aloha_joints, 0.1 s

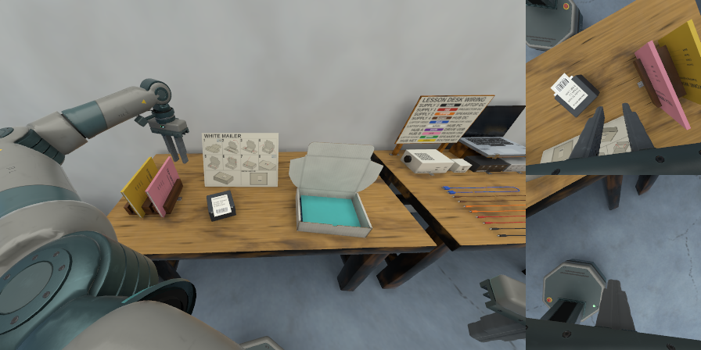R joints 115 60 -123 136 -89 73 -108, 426 -297 218, 0 0 -100, 1 -100 0, 0. L joints 100 89 -91 96 -88 100 23, 444 656 290, -1 -1 -100, -26 96 0, 34. Torso joints 772. Base. Head 33 40. Camera 126 47 707, 64 41 -65, 54 -84 0
[1.750, 1.554, -1.581, 1.683, -1.544, 1.741, 0.399, 0.26, 2.013, 1.041, -2.154, 2.373, -1.558, 1.281, -1.883, 0.00, 0.772, 0.000, 0.000, 0.000, 0.569, 0.699]

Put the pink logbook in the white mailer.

[1.737, 1.598, -1.556, 1.530, -1.589, 1.753, 0.362, 0.26, 2.013, 1.040, -2.154, 2.372, -1.558, 1.282, -1.883, 0.00, 0.772, 0.000, 0.000, 0.000, 0.569, 0.699]
